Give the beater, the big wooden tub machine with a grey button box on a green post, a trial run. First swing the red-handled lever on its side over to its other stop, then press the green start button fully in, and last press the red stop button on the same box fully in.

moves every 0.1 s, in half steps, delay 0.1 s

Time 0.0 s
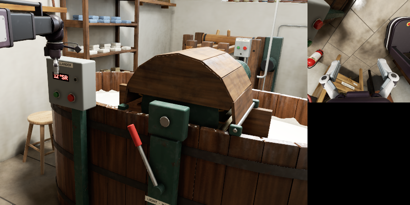C518 R402563530500600500531500405070e400514505

hold
R504500501499498497500
R513500499499494494500
R526500498499488490500
R541498496499480483500
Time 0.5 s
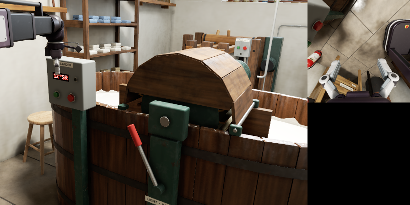C518 R403563530503600500534499406070e401514505

R550496497499476480500
R555496496500474478500
R560494497498472477500
R561492495499472476500
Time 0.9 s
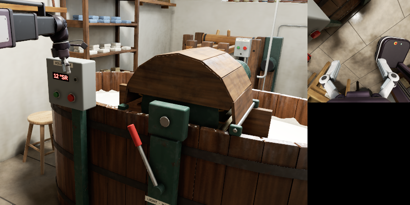C518 R414562529518598501550492413070e404514504

R561490495499474476500
R563488496499474476500
R565486495498472477500
R568486495498472477500
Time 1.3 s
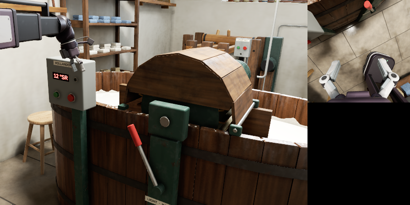C518 R428560529534594506564482425070e408514501

R570484496499474476500
R573482495499474476500
R578482494499474476500
R584480493498474477500
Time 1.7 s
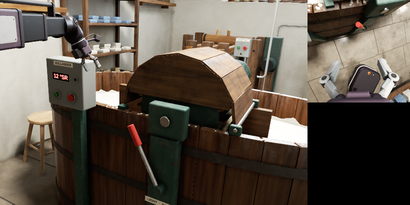C518 R443556527548587513573469440070e415514497

R590478495498474477500
R597478495498474477500
R595482494501478481500
R585486494500484486500
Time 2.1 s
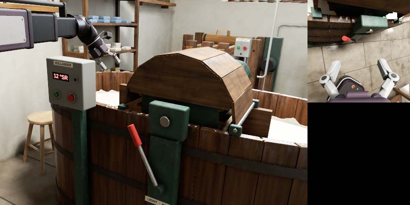C518 R463552526558579522577456455070e427514491

R565490495499490490500
R543494497502494494500
R523498498
hold
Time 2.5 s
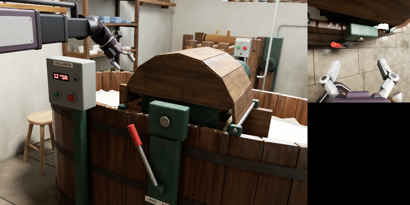C518 R476550525561575527578451460070e438514488

hold
hold
R500500500
R500506500e499506502
R500516500e499516502
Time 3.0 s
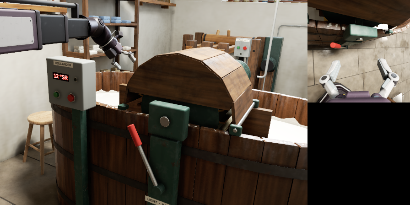C518 R476551525561575527577451460070e439514488

R500526500e499524502
R500532500e499532502
R500538500e501538503
R500546500e502542501
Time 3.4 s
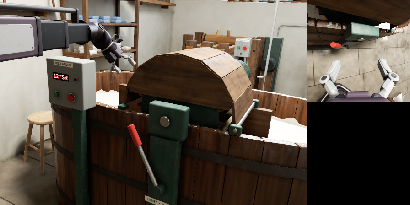C518 R476555525561575527577451460070e439519488

R500552500e503544502
R500558500e507544504
R500558500e505544503
R500552500e502544501
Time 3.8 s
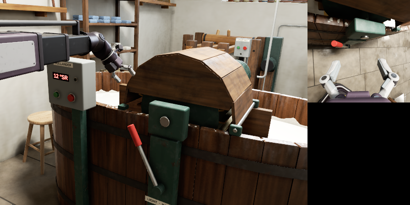C518 R476566525560576526578452460070e439529488

R501552498501500496500e502544501
R500552500e502544501
R502554501e503544502
R500554500e502544501
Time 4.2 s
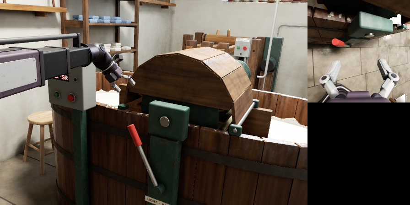C518 R476576525560576526578452460070e439539488

R500554500e502544501
R500554500e502544501
R500550500e500544500
R500552500e500544500
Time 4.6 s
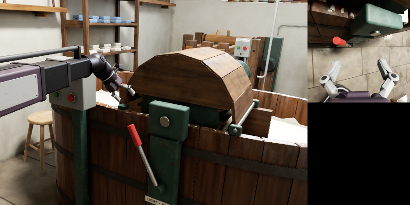C518 R476586525559576526578452461070e440549488

R500552500e500544500
R500552500e502544501
R501552498e500544500
R500552500e502544501
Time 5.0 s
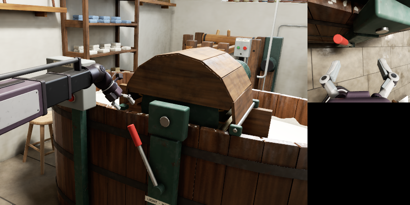C518 R476596525560576526578452461070e439559488

R500552500e502544501
R500554500e502544501
R500552500e502544501
R500552500e502544501
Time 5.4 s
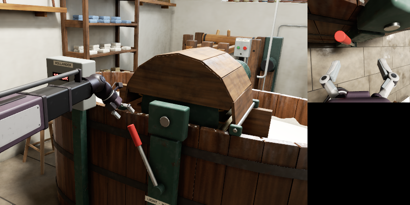C518 R476606525560576526578452461070e439569488

R500552500e500544500
R500554500e502544501
R500554500e502544501
R500552500e500544500
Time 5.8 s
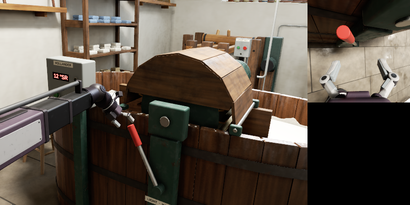C518 R476616525560576526578452461070e439579488

R500552500e500544500
R500548500e500544500
R500544500e498544499
R500534500e497538498
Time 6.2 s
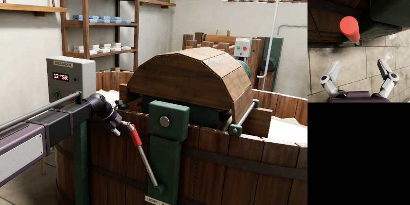C518 R476626525560576526578452460070e439589488

R500524500e498526499
R500514500e500514500
hold
hold
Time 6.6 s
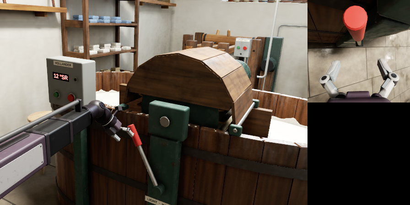C518 R476631525561575526577451460070e439595488

hold
R507500512
R517500525500500500484
R526500541
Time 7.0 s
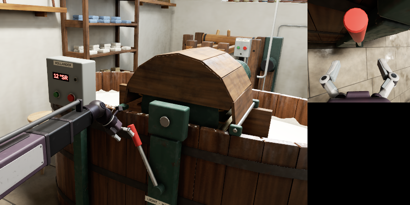C518 R477631527561575526577451460070e439595489

R529500550
R528500552
R523500544
R516498530
